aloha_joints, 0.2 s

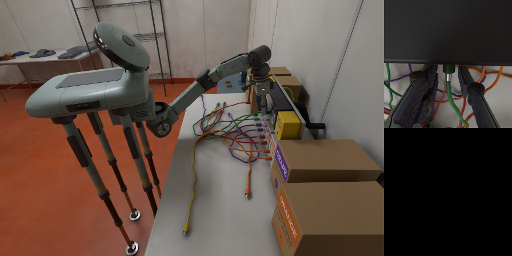R joints -26 117 65 80 -106 -110 -48, 724 -176 216, 17 -4 -98, -26 -97 0, 28. Torso joints 543. Base. Camera 302 -917 682, 9 82 -56, 98 -16 -8
[-0.455, 2.034, 1.139, 1.401, -1.855, -1.918, -0.835, 0.24, 0.543, 0.000, 0.000, 0.000]

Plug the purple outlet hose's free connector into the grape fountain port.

[-0.509, 2.052, 1.108, 1.442, -1.883, -1.943, -0.943, 0.24, 0.543, 0.000, 0.000, 0.000]
